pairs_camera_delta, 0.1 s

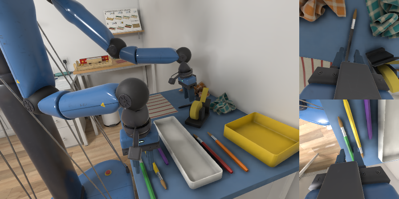R -17 190 434, 9 90 42, 98 -16 13, 28. L 208 -11 794, 25 85 46, 33 37 -87, 35. Base. Camera 397, -10 -90 -42

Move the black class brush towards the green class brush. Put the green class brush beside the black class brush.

R: position x=+0 y=+11 z=+7 rotation rx=-0.1 ry=-5.2 rz=-2.5 | L: position x=+15 y=+11 z=+11 rotation rx=+0.0 ry=+0.1 rz=-0.1 | base forward=+0 left=+0 turn_left=+0.0
